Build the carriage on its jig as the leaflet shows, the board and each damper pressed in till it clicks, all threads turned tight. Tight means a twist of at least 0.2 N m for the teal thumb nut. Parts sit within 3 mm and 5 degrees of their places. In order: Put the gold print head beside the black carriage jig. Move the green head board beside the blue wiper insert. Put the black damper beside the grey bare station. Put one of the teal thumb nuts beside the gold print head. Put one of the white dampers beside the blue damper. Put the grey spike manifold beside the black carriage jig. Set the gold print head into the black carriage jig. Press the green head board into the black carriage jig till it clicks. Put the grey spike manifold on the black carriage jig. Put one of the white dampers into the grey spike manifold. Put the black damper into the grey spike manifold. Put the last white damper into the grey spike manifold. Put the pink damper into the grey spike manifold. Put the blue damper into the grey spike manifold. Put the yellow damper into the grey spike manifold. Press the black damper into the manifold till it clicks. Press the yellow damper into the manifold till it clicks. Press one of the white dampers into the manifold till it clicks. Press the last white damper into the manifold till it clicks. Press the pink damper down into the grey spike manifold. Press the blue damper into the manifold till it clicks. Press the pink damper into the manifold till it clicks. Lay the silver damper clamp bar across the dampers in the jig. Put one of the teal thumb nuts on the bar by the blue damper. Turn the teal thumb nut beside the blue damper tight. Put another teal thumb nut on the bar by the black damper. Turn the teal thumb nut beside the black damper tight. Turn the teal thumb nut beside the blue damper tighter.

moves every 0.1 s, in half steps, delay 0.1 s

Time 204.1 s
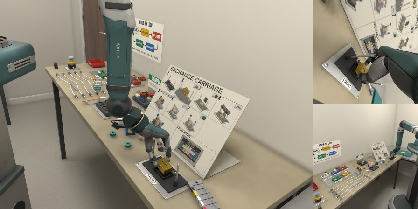C526 R513627408528587460583499556018t515523624i515567625m506545563e468492410

R499508498498498494500
R500510500
R500512500
R500510500
R501504497
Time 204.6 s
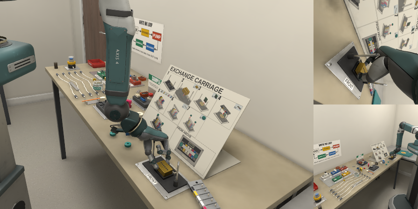C526 R513630408531586459582497556018t515523624i515567625m506545563e469496410

R499504498
R500508500
R498512501
R498514501
hold
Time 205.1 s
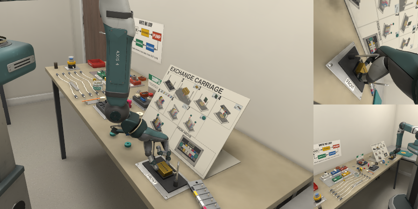C526 R513631408531586460583497556018t515523624i515567625m506545563e470497410

hold
R498512497498498497500
hold
R498510497
hold
R498506497
R497500495
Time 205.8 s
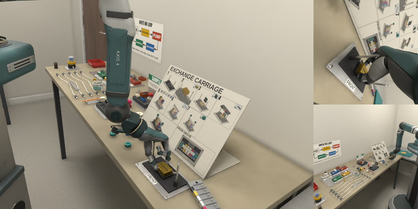C526 R513631408530587460583497556018t515523624i515566625m506545563e470497410

hold
R497502495498500497500
R497506495
R499510498
R498512504499498498500
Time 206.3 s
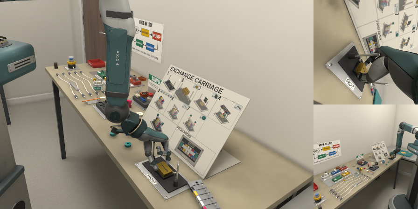C526 R513631408531586460583497556018t515523624i515566625m506545563e470497410

R497512507
R498512504
hold
hold
R497504499
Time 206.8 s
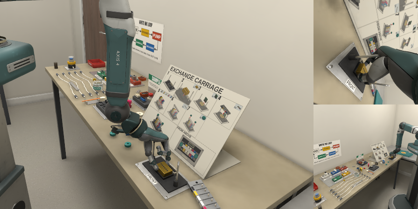C526 R513631409530587460583497556019t514522624i515566625m506545563e470497410

R498498497t504515497i502488497
hold
R497500495
R497506495
R498510497
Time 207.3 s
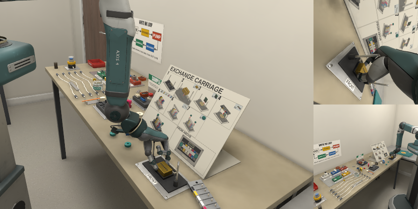C526 R513631408531586460583496556018t516523625i516566625m506545563e470497410

R497512502
R498512504499498498500
R498512504
hold
hold
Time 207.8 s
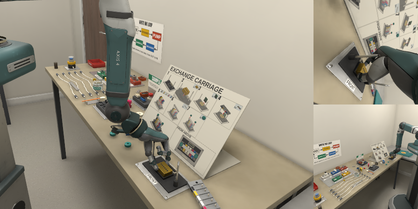C526 R513631408530587460583497556018t515522624i516566625m506545563e470497410

hold
R496504498
R496500498
R498500497
hold
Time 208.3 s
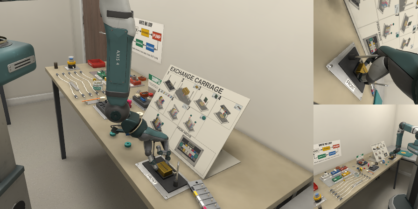C526 R513631409530586460583497556018t515523625i516566625m506545563e470496410

R498506497
R498510497
R497510499
R498512501
hold
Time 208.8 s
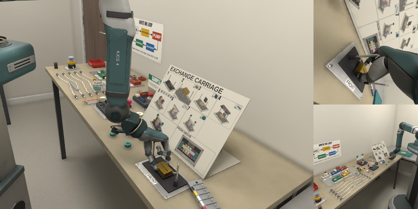C526 R513631408531586460583497556018t516522625i516566625m506545563e470497410

hold
hold
R498494501
R499480498
R501478497498498501500
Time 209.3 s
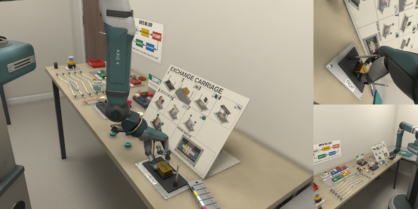C526 R513629409531586460583497556018t516523625i516566625m506545563e469495410

R501482497499498506500
R501490497
R502496499498500501500
Rt501516496i501488497
R500500500500500500500
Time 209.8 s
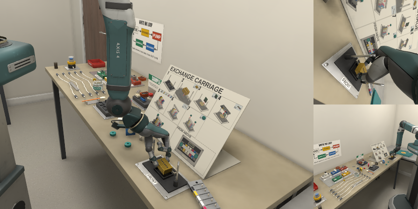C526 R513627408529587459582500557018t517523625i516566625m506545563e468492410

hold
Rt500514497
hold
R500502500
hold
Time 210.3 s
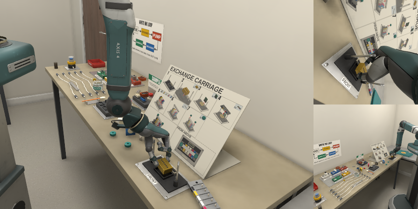C526 R513627408529587459582500557018t517523624i515567626m506545563e468492410

hold
hold
R499502498498498497500
R497504499494494494500
R496508500493492493500
R497510502493492493500
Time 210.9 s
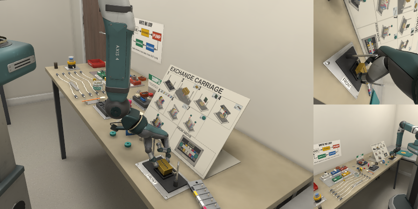C526 R513628408532585458581499559018t517523624i515567626m506545563e469493410

R498510501
R500508500t499514497
R501506497499500498500
R501504497
R499506498500500500500
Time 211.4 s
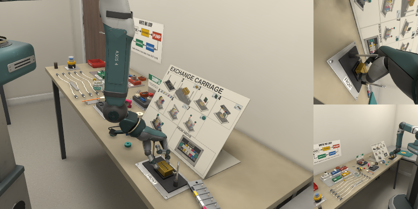C526 R513630408536582456579498561018t516523624i515567626m506545563e470497411

R498510501
R498516501
R497520502
Rt501513497i502486496
R498520504
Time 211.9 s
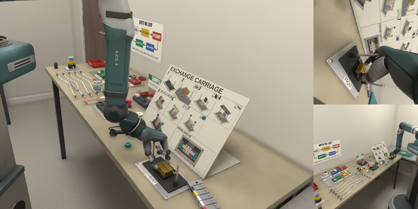C526 R513630408535583456579499561018t515523624i515567626m506545563e470497410

hold
hold
R495502503498498497500
R500486496
R501484497500500496500
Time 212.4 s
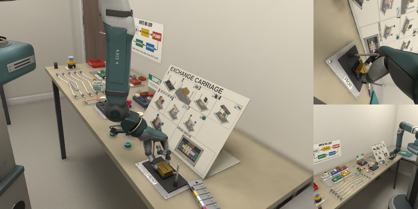C526 R513630407533584457580499560018t516523624i515567626m506545563e469496410

R497488507503502498500
hold
hold
hold
R501500497
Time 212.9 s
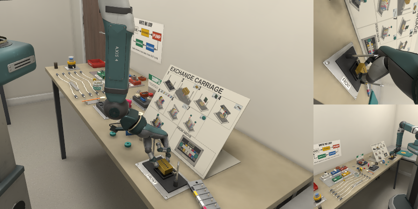C526 R513628408534584458581498559018t516523624i515567626m506545563e469494410

hold
hold
R498502501502500499500
R498504501
R498506501501500497500
R498508501
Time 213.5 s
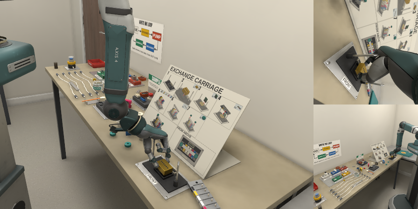C526 R513628408534584458581497559018t516523624i515567626m506545563e469495410

R498508501
R501508502
R500506500
R501504497
R501506497
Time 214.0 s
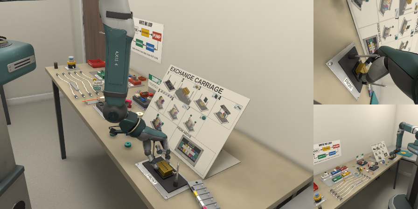C526 R513630408535584458581496559018t516523624i515567626m506545563e470497411

R499510498
R497514499
R499518498
hold
hold
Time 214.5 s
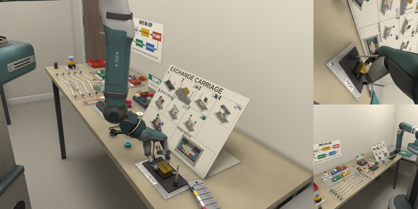C526 R513631408535584458581496559018t516522624i515566625m506545563e470497411

R497516502
hold
R495516508
R497506507
R496496505
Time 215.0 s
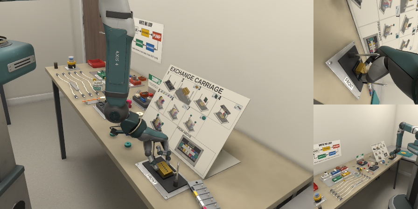C526 R513630408533585458582497558018t516523624i515566625m506545563e470497410

R496496505
R497500507
R497508507
R498514504
R498516501
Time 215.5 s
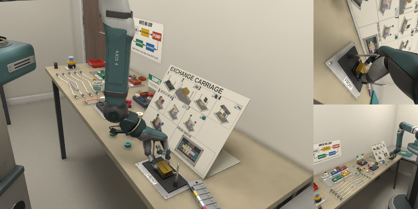C526 R513630408534584458581496559018t516523624i515566625m506545563e470497410

R499518498
hold
R501516497
hold
hold
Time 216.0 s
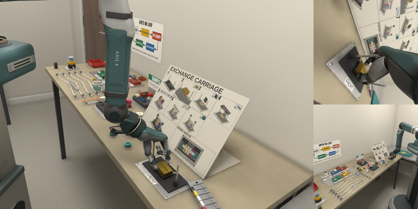C526 R513631408533584458581497558018t516522624i515566625m506545563e470497410

R498506501
R497498499
R499498498
R500500500
R499508503
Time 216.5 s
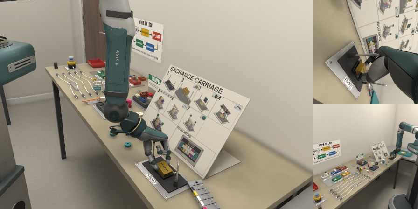C526 R513630407534584458581497558018t516523624i515566625m506545563e470496410

R499516503
R499518503
R497518502
hold
hold
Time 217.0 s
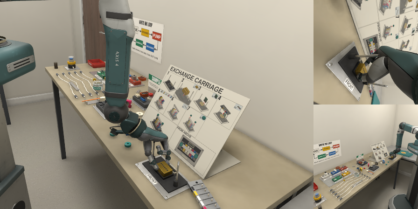C526 R513631408533585459581496558019t515522624i515565625m506545563e470497411

hold
R500508496
R498504497
R497504499
hold
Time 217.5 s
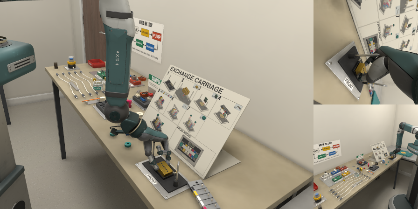C526 R513630408533584458581497558019t516522624i515566625m506545563e470497410

R498510501
R497516502
R496516505
R495518508
hold
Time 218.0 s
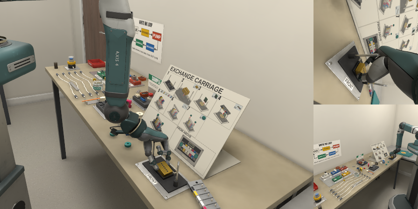C526 R514631408533585458581497558019t516522624i515566625m506545563e470497410

hold
R498514501
hold
R497512499
R498500501
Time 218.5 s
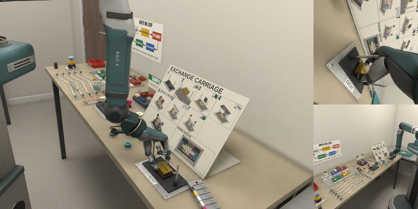C526 R513631409533585458581497558019t515522624i515565625m506545563e470497411

R498486501
R498484504500500493500
R498484504502502492500
R499492503
R501498502501500497500
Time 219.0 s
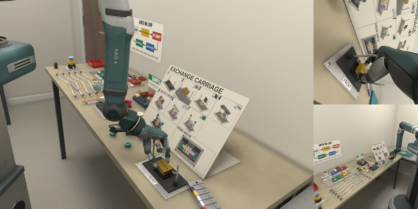C526 R513628408535584459581494558019t515522624i515565625m506545563e469495410

hold
R500500500
R500498500
R499490498
R499478498
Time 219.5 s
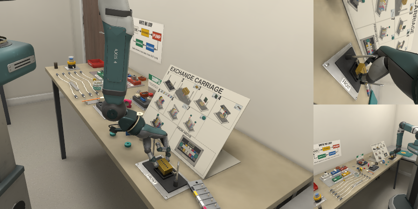C526 R513627408536584459581493558019t515522624i515565625m506545563e469494411

R494460499
R486444500
R456434502499498498500
R428434506497496495500
R413460527496488493500
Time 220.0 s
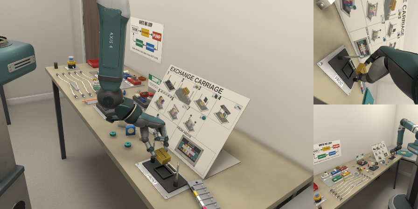C526 R509616409537583459581493558019t515522624i515565625m506545563e465483411

R413494553494478494500
R433528576491470497500
R456552587489466498500
R476566582492470498500
R485572569493476500500
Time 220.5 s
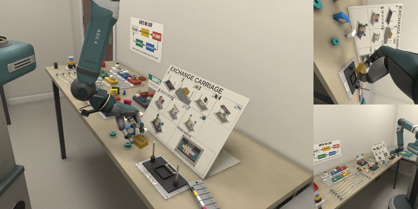C526 R490616424549579462567494574019t515522624i515565625m506545563e466487423

R493564545496484500500
R495550522
R497528509500498500500
hold
R499500503
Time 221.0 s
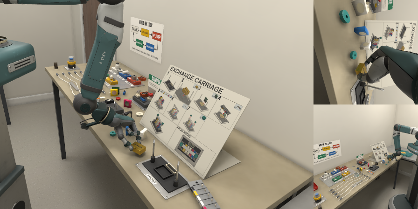C526 R489631434554577466556497582019t515522624i515565625m506545563e467503432

hold
hold
hold
R500510500497498502500
R502520499493496504500
R502520499
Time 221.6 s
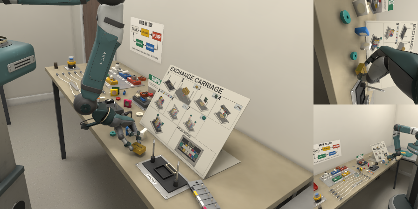C526 R489631434554577466556498583019t515522624i515565625m506545563e467503433

R500514500
R498510501
R500506500501502502500
R504500500509512513500
R504498500517520522500
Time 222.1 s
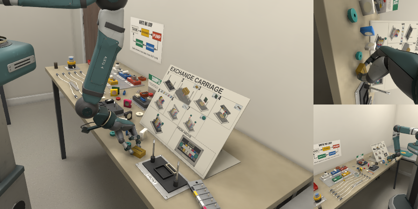C526 R489635434552578465555500583019t515522624i515565625m506545563e468506433

R503498498512516516500
R502500499504506507500
hold
hold
Rt501511498i502490498
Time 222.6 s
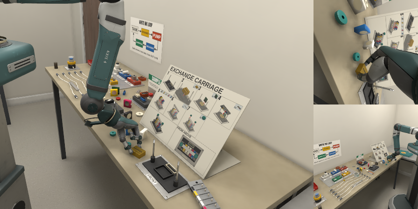C526 R489635434540585467563500577019t515522624i515566625m506545563e467501432

Rt500504499i500497499
Rt500499500i500501500
Rt500497500i500503500
Rt500495500i500505500
Rt500490500i500513500m500499505
Rt501494500i500510500m500498507
Rt500498500m500498508
Rm500500506
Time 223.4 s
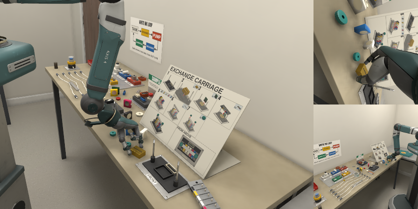C526 R489635434540585467563500577033t514513624i515577625m506544567e467501432

Rt500502500m500501504
Rm500501503
hold
R500498500
hold
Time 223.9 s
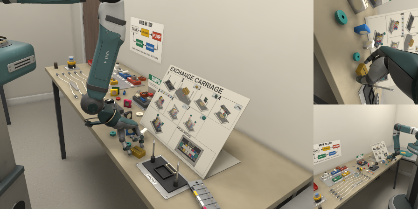C526 R489635434540585467563500577032t515515624i515579625m506544574e467501432

R500496500
R500492500
R500486500
R499472498
R498464497501502502500
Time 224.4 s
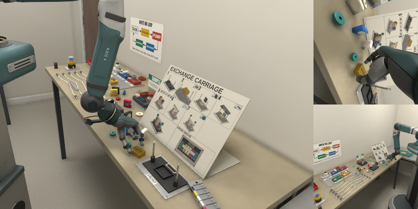C526 R489632434540585467563500577032t515515624i515579625m506544574e467499431

R498480497504504502500
R498502497504504502500
hold
hold
hold
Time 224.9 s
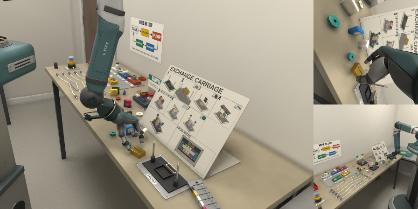C526 R488630434538586467565500576032t515515624i515579625m506544574e466495431

hold
hold
R500514500499498498500t500505500i500495500
R501528502498496497500
R501526502i500495500
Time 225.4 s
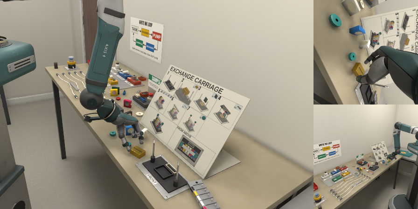C526 R488632433539586467565500576029t515517624i515577625m506544574e467496431

R500518500t500504500i500495500
Rt500504500i500495500
R500502500t500504500i500495500
Rt500504500i500495500
Rt500501500i500495500
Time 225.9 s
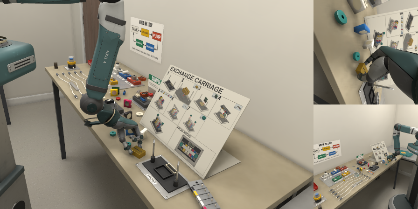C526 R489635434540585467564500577020t515522624i515570626m506544574e467501431

Rt500502499i500497499
Rt501506499i501494499m500500498
R500498500t501509498i501493498m500500497
R500490500t501513497i502489497m500500497
R499478498i502488497m500500497
R500456493500502500500t501513498i502487497m500500497
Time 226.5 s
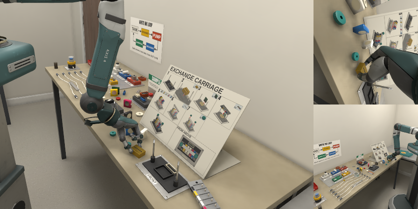C526 R489633434540585467564500577017t515524624i516568625m506544571e467500431

R504436483500506500500i501487497m500500497
R506422458502514499500m500500497
R515418431503522498500
R529428412503528498500t501513497m500500497
R547446406504530500500
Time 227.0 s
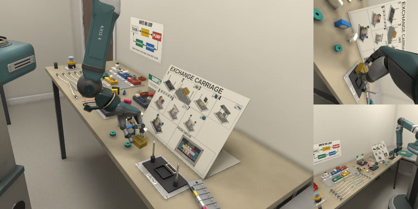C526 R491615423536586464573498568017t515524625i515568625m507544567e464483423

R572480423501524502500m500500497
R591516446500516504500
R586550471
R565572489499502503500m500501498
R535570499
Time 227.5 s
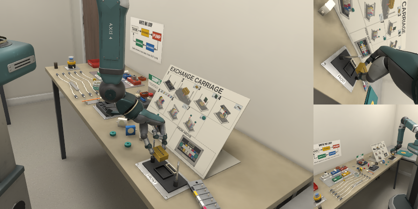C526 R510618408528587460583499556017t515524624i515568625m507544564e464480410

R513556501
R501532502
hold
hold
hold
